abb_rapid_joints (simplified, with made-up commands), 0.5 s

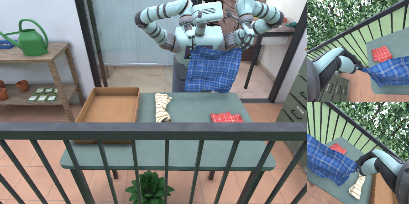R joints 152 68 -92 91 -103 91 -145, 585 -111 1111, 0 21 -98, 100 0 0, 0, tips 12 46 99, 19 43 104, 3 43 103. L joints 148 66 -84 95 128 -111 126, 583 125 1112, 11 -23 -97, -90 -43 0, 0, tips 11 -47 99, 17 -35 101, 3 -44 104. Torso joints 83. Base. Camera 1523 -262 1468, -81 -4 -59, -4 100 -2
T_ROB_R: MoveAbsJ [152.5,67.8,-92.1,91.4,-103.0,90.6,-145.1], v10, fine, tool0;
T_ROB_R: g_MoveTo 0.0;
T_ROB_R: Set_thumb [11.8,45.8,99.4];
T_ROB_R: Set_index [18.8,43.3,104.1];
T_ROB_R: Set_middle [3.4,43.4,102.8];
T_ROB_L: MoveAbsJ [148.5,65.9,-83.8,94.6,127.9,-111.3,126.1], v10, fine, tool0;
T_ROB_L: g_MoveTo 0.0;
T_ROB_L: Set_thumb [10.9,-46.6,99.1];
T_ROB_L: Set_index [17.0,-35.3,101.0];
T_ROB_L: Set_middle [2.9,-44.0,104.2];
Set_torso [83.2];
Set_base [0.0,0.0,0.0];

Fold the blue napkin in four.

T_ROB_R: MoveAbsJ [148.8,69.4,-92.1,94.7,-104.2,86.7,-142.5], v80, fine, tool0;
T_ROB_R: Set_thumb [16.7,62.1,88.8];
T_ROB_R: Set_index [15.9,26.4,94.8];
T_ROB_R: Set_middle [4.1,37.1,99.7];
T_ROB_L: MoveAbsJ [144.8,65.7,-84.0,97.4,123.4,-107.6,126.9], v80, fine, tool0;
T_ROB_L: Set_thumb [16.6,-61.9,89.5];
T_ROB_L: Set_index [16.4,-27.0,95.2];
T_ROB_L: Set_middle [3.9,-36.5,99.6];
Set_base [-0.1,0.0,0.0];
